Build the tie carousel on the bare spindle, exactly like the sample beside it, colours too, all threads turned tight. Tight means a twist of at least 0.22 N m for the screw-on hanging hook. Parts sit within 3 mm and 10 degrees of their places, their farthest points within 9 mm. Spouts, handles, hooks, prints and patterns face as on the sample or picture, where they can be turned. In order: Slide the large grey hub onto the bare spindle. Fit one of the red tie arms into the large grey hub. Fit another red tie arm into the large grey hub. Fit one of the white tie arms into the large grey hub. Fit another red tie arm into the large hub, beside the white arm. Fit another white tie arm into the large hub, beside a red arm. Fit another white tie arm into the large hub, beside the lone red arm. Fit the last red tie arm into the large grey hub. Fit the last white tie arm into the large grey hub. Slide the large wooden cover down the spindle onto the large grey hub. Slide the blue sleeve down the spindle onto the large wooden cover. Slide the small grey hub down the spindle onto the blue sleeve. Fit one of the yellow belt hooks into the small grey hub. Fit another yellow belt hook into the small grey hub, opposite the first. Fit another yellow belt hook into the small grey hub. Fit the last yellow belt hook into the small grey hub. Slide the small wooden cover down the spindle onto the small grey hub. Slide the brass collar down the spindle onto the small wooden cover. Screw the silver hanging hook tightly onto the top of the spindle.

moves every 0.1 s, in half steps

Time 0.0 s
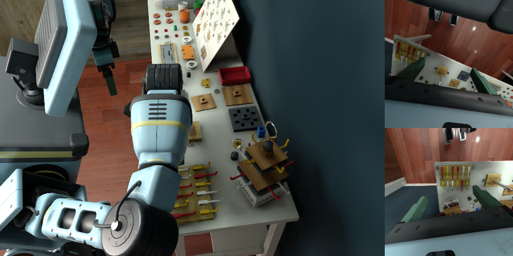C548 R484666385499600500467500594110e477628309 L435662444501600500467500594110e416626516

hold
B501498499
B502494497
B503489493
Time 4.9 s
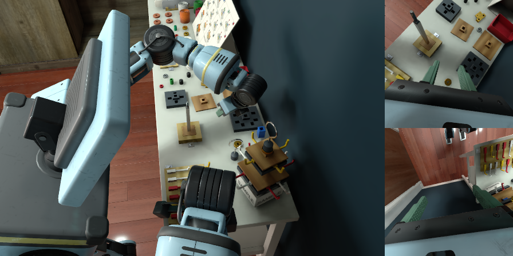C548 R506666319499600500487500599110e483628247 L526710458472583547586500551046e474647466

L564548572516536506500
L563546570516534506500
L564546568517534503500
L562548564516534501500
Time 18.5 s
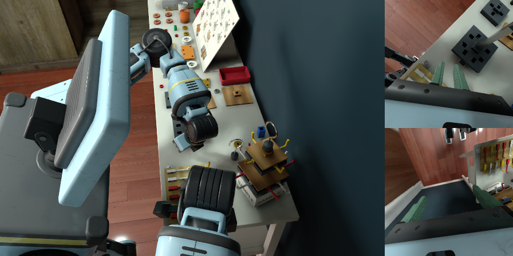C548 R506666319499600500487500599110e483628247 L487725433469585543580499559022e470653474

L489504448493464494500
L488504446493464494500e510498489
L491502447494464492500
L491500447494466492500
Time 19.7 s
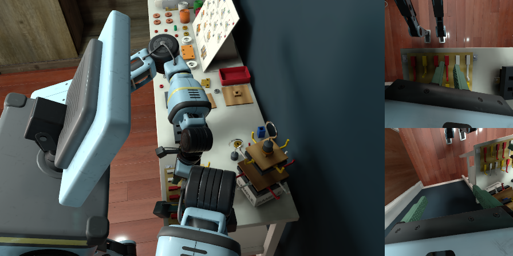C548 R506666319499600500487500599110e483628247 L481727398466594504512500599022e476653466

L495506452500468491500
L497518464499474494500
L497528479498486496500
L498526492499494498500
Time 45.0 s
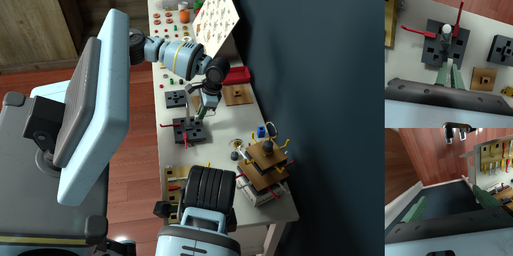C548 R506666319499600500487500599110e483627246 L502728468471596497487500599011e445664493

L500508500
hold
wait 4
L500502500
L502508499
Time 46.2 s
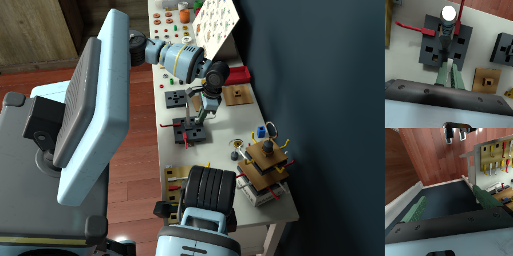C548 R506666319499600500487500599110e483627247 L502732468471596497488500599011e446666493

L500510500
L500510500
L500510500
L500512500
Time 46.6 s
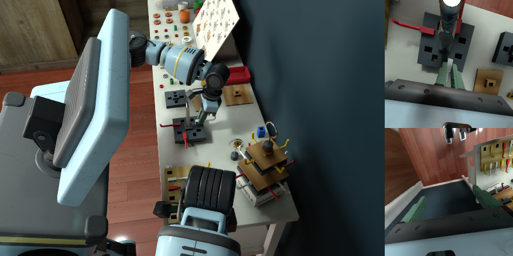C548 R506666319499600500487500599110e483627247 L502734468471596497488500599011e446666493

L500508500
hold
hold
hold
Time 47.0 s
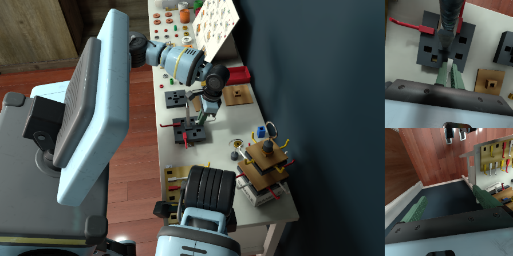C548 R506666319499600500487500599110e483627247 L502735468471596497488500599011e446667493

L500502500500502500512
hold
L500500500
hold
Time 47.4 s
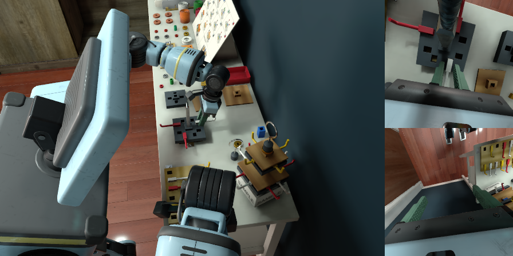C548 R506666319499600500487500599110e483627246 L502735468471596497488500599023e446667493

L500488500
L500468500500498500500
L500456480e504480498
L498456448e515480493
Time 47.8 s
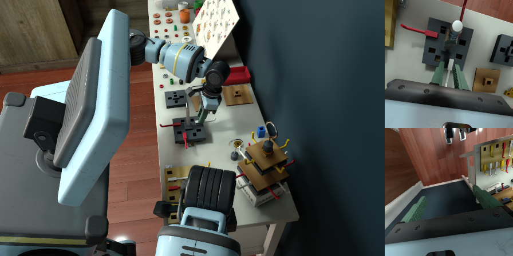C548 R506666319499600500487500599110e483628247 L502730466471596497487500599023e446665493

L499470415e526482486
L497486398
L498500391
L497508387
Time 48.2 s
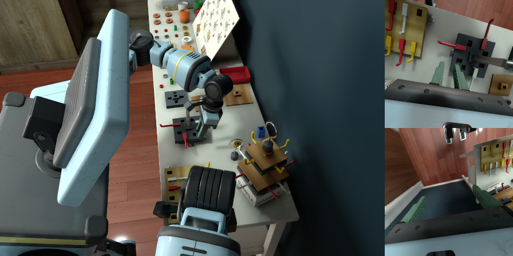C548 R506666319499600500487500599110e483627247 L502726443471596497488499599023e453662489

L499504386
L498502389e556496459
L497504392500502500500e556492455
L497506396e556498450
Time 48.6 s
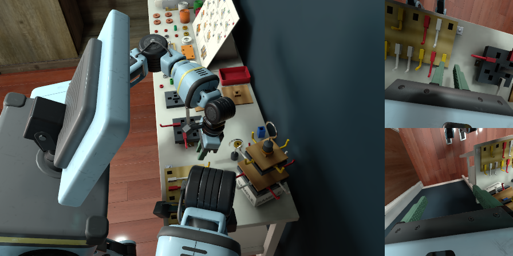C548 R506666319499600500487500599110e483628247 L501727418471596498489499599023e465662479

L499516417e544504458
L500530452
L500528480
hold
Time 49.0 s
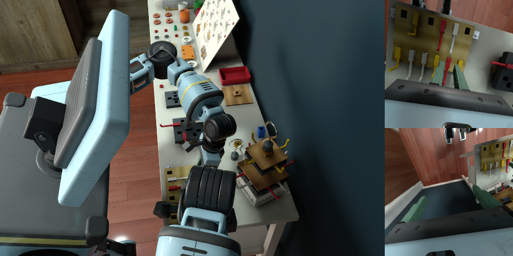C548 R506666319499600500487500599110e483628247 L501732409471596497489499599023e473664472

L500502500
hold
hold
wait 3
L500518500
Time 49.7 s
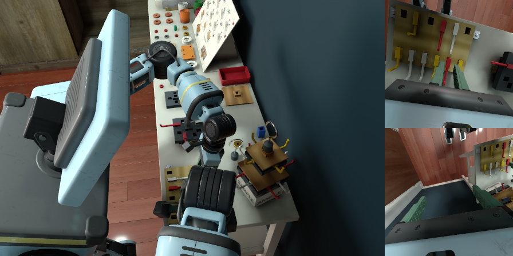C548 R506666319499600500487500599110e483628247 L501732409471596497489500599023e473664473

L500534500
L500542500
L500536500
L500524500
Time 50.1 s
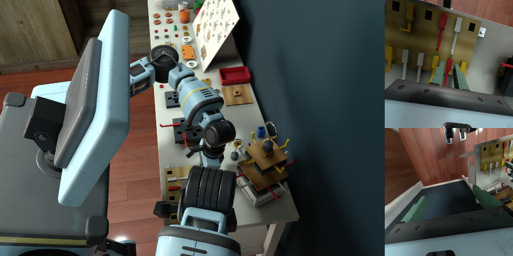C548 R506666319499600500487500599110e483628247 L501740409471596497489500599023e473668472

hold
hold
L500500500499500498477
hold
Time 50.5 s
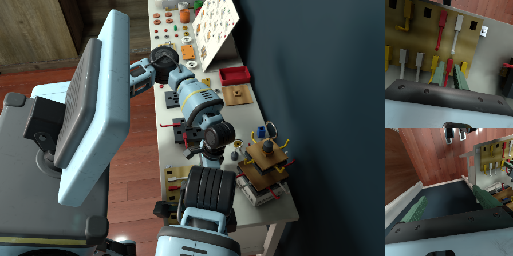C548 R506666319499600500487500599110e483628247 L501741409471596497489500599023e473669472

hold
hold
hold
hold
L500482500
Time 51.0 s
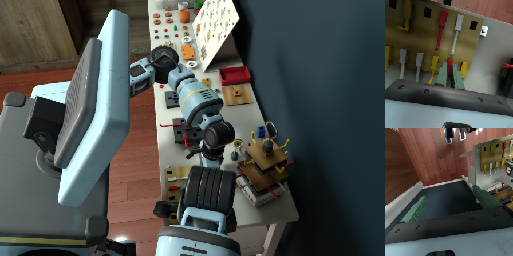C548 R506666319499600500487500599110e483628247 L501741409472596497489500599011e473669472

L500460504
L502446523
L502444548e471468529
L503458573e458474539
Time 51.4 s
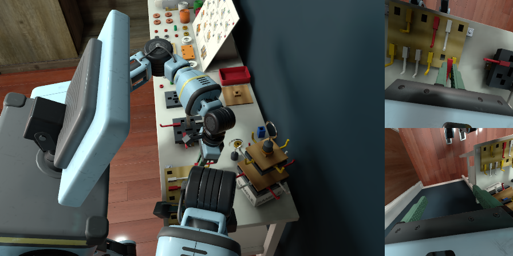C548 R506666319499600500487500599110e483628247 L501730414472596497489500599011e469664476

L504478595e448486546
L505488603
L505488603
L505486603
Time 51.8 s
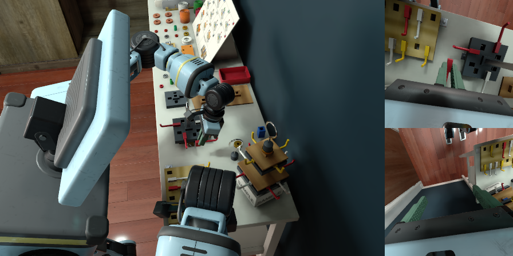C548 R506666319499600500487500599110e483628247 L502726438472596497488500599011e458662485

L504488601
L506496594501498502500
L504506582e472498515
L503520549
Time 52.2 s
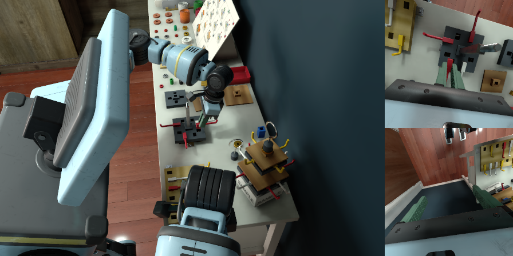C548 R506666319499600500487500599110e483627247 L503726457471596496487500599011e450663491

L503528521
L500524504
hold
hold
hold
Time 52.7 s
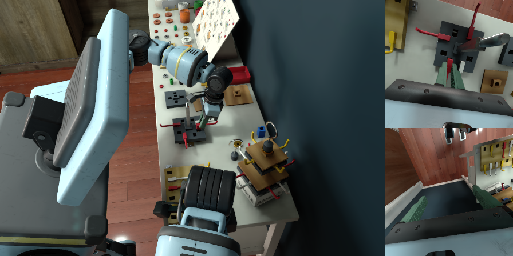C548 R506666319499600500487500599110e483627246 L503730458471596497488500599011e449664491

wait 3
L500502500
L500508500
L500512500
L499510498501502497500
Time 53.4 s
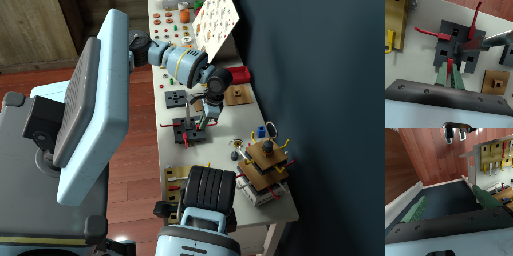C548 R506666319499600500487500599110e483627246 L503731458471596497488500599011e449664491

L499510498
L500510500500500500500
L501510502
L500510500
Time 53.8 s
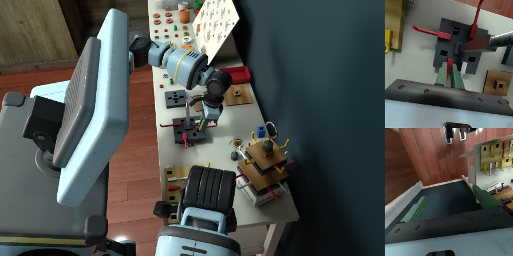C548 R506666319499600500487500599110e483627246 L503733458471596497488500599011e449665491

L500510500
L500510500
L500508500
hold
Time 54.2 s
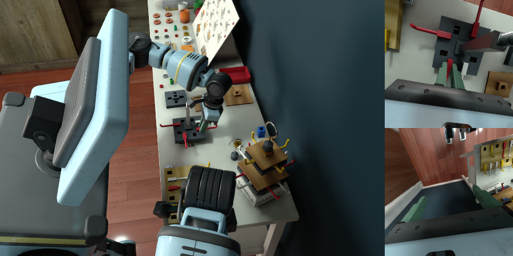C548 R506666319499600500487500599110e483627246 L503735458471596497488500599011e450666491

L500502500
hold
hold
L500500500500500500512
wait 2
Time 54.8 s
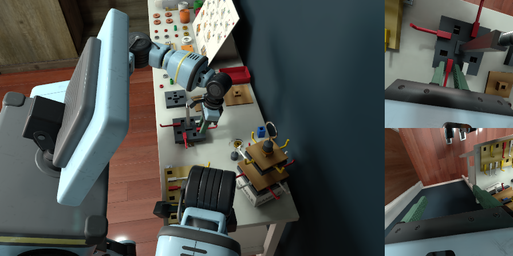C548 R506666319499600500487500599110e483627246 L503735458471596497488499599023e450666491

hold
L500490500
L500470500
L493456484
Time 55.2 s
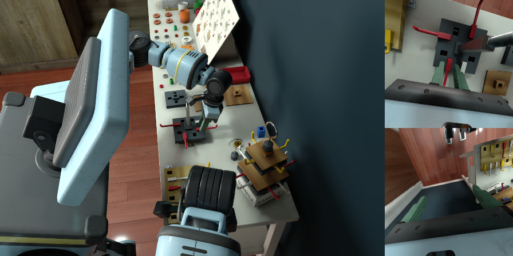C548 R506666319499600500487500599110e483627246 L503731458472596497488500599023e449665491

L477456454
L464468426
L457486410e512488492
L453500403e519490489
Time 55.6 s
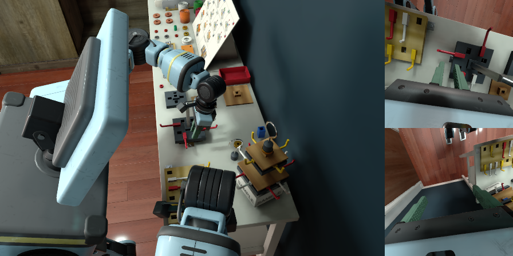C548 R506666319499600500487500599110e483627246 L496726444472596497488499599023e450663491

L452504401e525494487
L450504400
L452502399
L453506403
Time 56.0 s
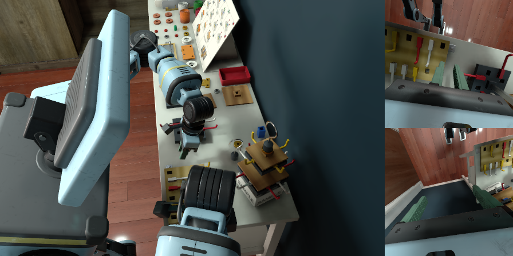C548 R506666319499600500487500599110e483628247 L484727420472596497488499599023e457662486

L457508405
L466516425
L480528456e529508476
L490528483
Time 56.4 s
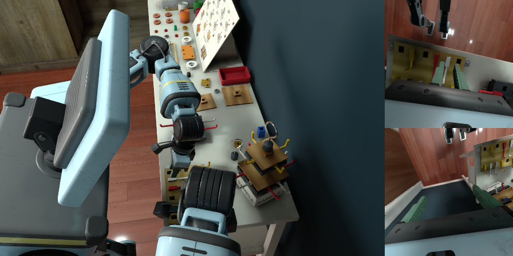C548 R506666319499600500487500599110e483627247 L478730407472596497488500599023e466663479

L498514496
hold
hold
L500500500
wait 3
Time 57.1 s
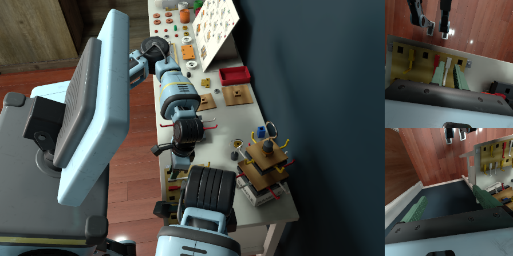C548 R506666319499600500487500599110e483627247 L478732406472596497488500599023e466664479

L500518500
L500534500
L500540500
L500536500
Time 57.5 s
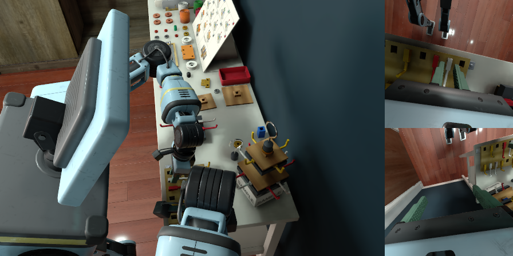C548 R506666319499600500487500599110e483627247 L478739406472596496488500599023e467667479

L500524500
L500508500
hold
L500500500500500500477
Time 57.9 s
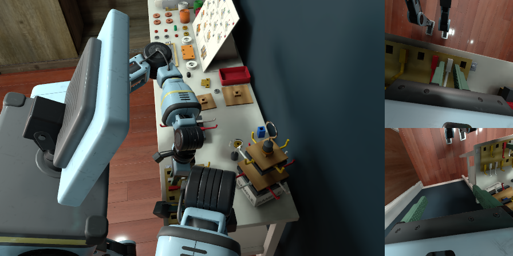C548 R506666319499600500487500599110e483627247 L478741406472596497488500599021e467669478

hold
hold
hold
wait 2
L500478500
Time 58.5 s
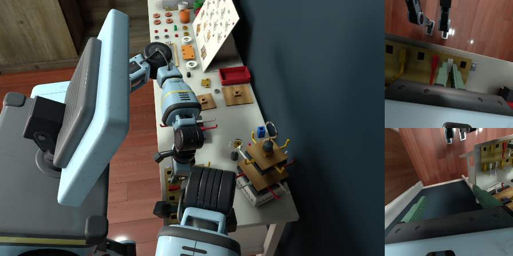C548 R506666319499600500487500599110e483627247 L478741406472596497488500599011e467669478

L501456502500502500500
L503444512500512500500e495466502
L507442521500522500500
L511454528500530500500
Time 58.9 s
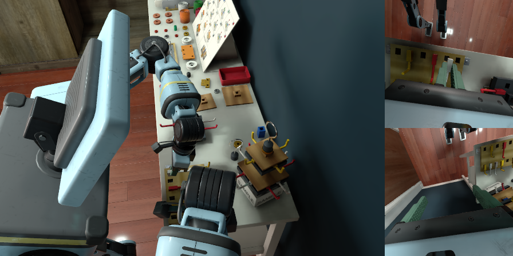C548 R506666319499600500487500599110e483628247 L479730408472596499497500600011e465663480

L513472534501536502500
L515484537501538502500
L515486537500540500500
L515488537502540499500
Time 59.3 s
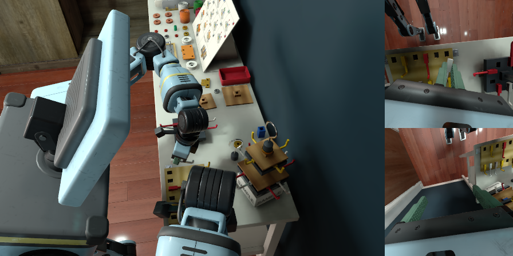C548 R506666319499600500487500599110e483628247 L482725416472596507525500597011e463661481

L515492537502538499500
L516496539500538500500e487492510
L516496541500538500500e485492511
L516498539500538500500e488498508
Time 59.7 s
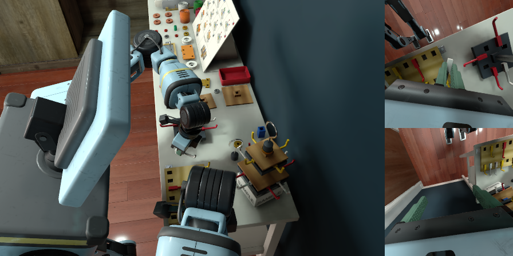C548 R506666319499600500487500599110e483628247 L485724425475596515552500586011e461660483

L517500538500540500500e488496508
L517502538500540500500e485500511
L518500540502538499500e485502511
L518500540502538499500e483500512
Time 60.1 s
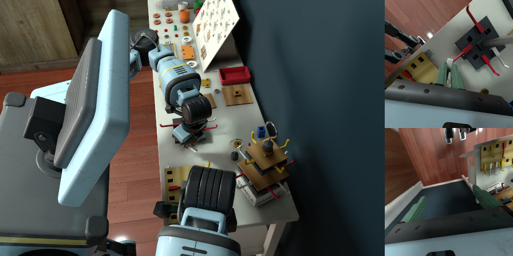C548 R506666319499600500487500599110e483628247 L489724433481596522574500567011e458660485

L517498538500538500500
L517498538500538500500
L517502538500540500500
L517500538500540500500
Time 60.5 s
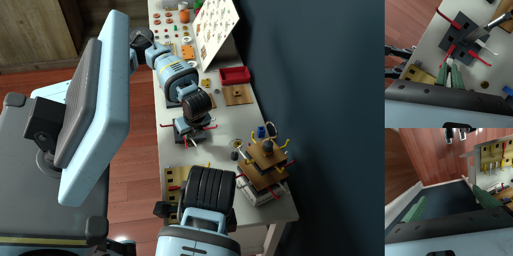C548 R506666319499600500487500599110e483628247 L493723442488596527590500543011e453660488

L517500538500538500500
L517504536502536499500
L517512532502532499500
L512526521500522500500
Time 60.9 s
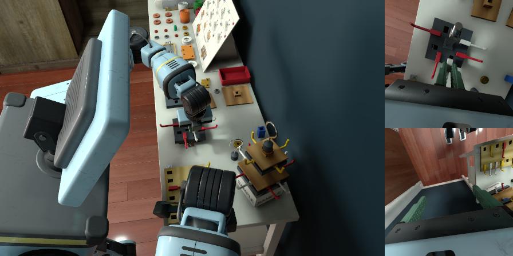C548 R506666319499600500487500599110e483628247 L496724449495595529598500520011e449661491

L504534509499510498500e496508502
L501524502
L500508500
hold
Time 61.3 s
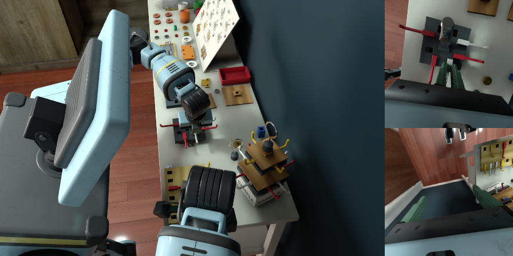C548 R506666319499600500487500599110e483628247 L498729451497596529599499512011e448662491

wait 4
L500502500
L500506500500502500500
L500510500
L500512500
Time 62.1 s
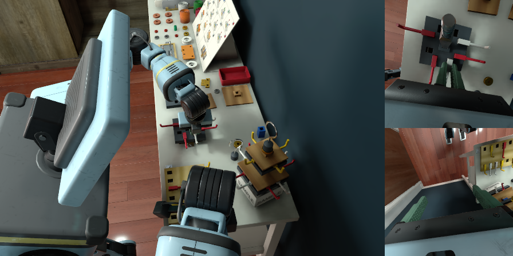C548 R506666319499600500487500599110e483628247 L497731451497596529599499512011e448663491

L500512500
L500510500
L500510500
L500510500
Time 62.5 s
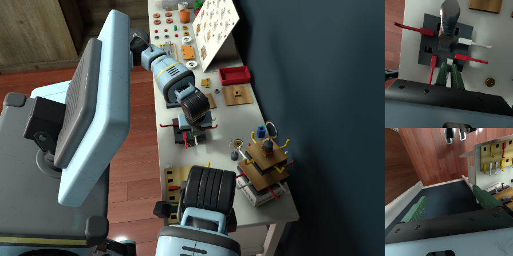C548 R506666319499600500487500599110e483628247 L497733451498596529599499512011e449664491

L500510500
L500510500
L502508499
L502504499
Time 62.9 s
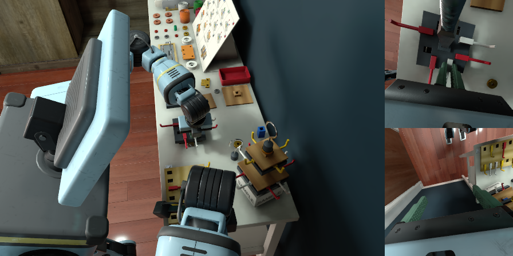C548 R506666319499600500487500599110e483628247 L498735451498596529599499512011e449665491

hold
hold
L500500500500500500512
hold
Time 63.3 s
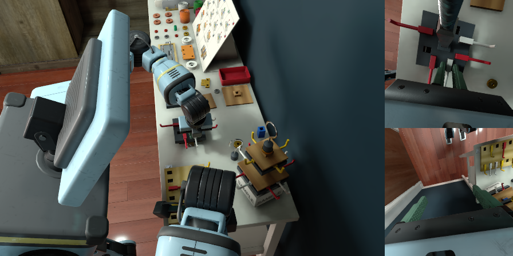C548 R506666319499600500487500599110e483628247 L498735451497596529599499512023e449665491

hold
hold
L500490500
L500468500
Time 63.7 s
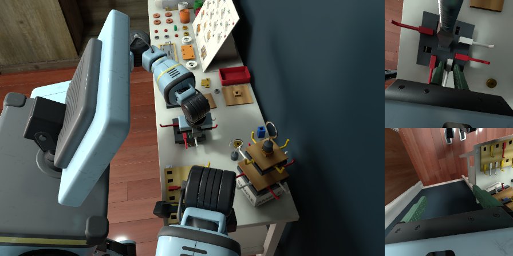C548 R506666319499600500487500599110e483628247 L498733450497596529599499512023e449665491

L500454491498494501500
L501456473496482500500
L504470456496470500500
L504488446495464498500e539490475
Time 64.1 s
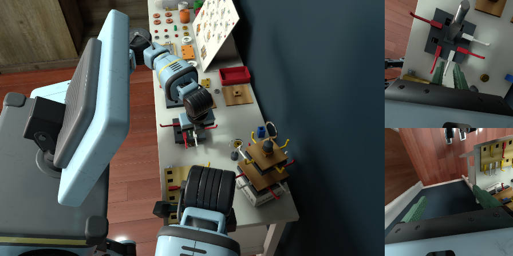C548 R506666319499600500487500599110e483628247 L498725444494596526596499527023e452662489

L503500444493462499500e536492477
L503502444493462499500
L505502443494462496500
L505504443494462496500
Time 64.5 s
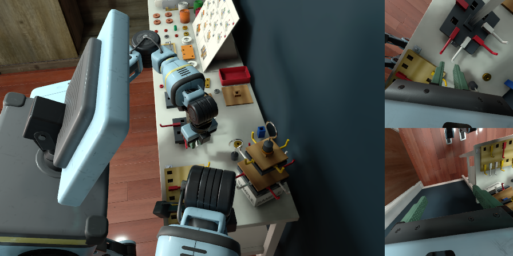C548 R506666319499600500487500599110e483627247 L499726431489598519584499554023e459661484

L506502445494462496500
L505502443494462496500
L505502443493462494500
L507502442495462494500e524496480
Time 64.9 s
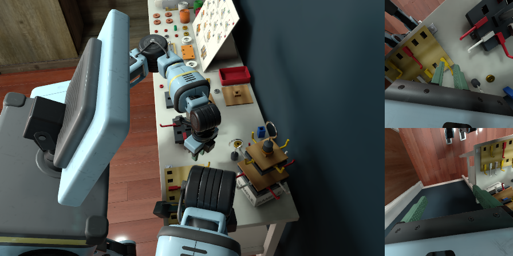C548 R506666319499600500487500599110e483627247 L500726419489599511566499576023e466662479

L507502444495462494500
L507502444495462494500
L506502445495462494500
L506502445498462495500
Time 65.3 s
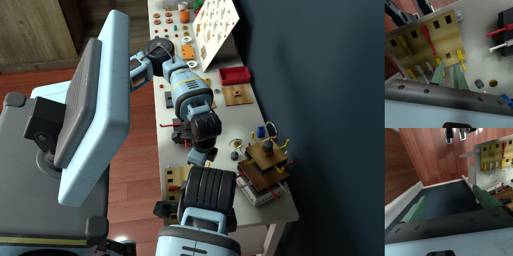C548 R506666319499600500487500599110e483628247 L501727406491600505541499591023e471662474

L507502444498462495500
L507502444497462493500
L507502444498462492500e526496466
L508502446498462492500e525490464
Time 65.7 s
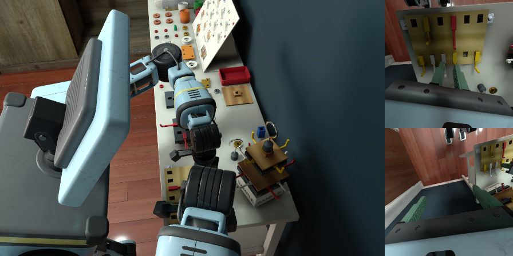C548 R506666319499600500487500599110e483628247 L503727394496600501514499599023e477662467

L509502448498464492500
L507504448499464494500
L505514458500472496500
L504528474498482496500
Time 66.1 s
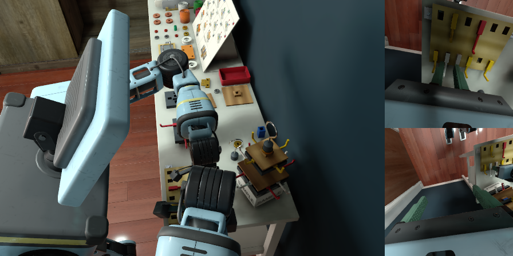C548 R506666319499600500487500599110e483627247 L504729384500600500491500600023e483662458

L500530491499492498500
L499516498
hold
hold
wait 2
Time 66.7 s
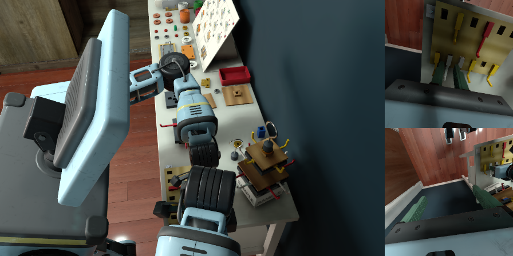C548 R506666319499600500487500599110e483628247 L504733383500600500489500599023e483664457

hold
hold
L500518500
L500534500
L500540500
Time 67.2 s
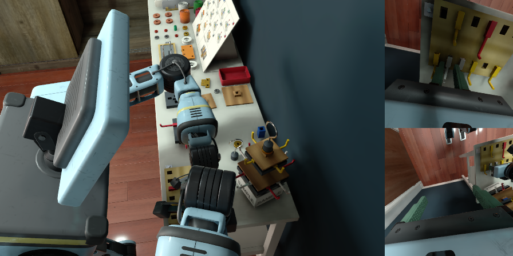C548 R506666319499600500487500599110e483628247 L504736383500600500489500599023e484666457

L500536500
L500522500
L500508500
hold
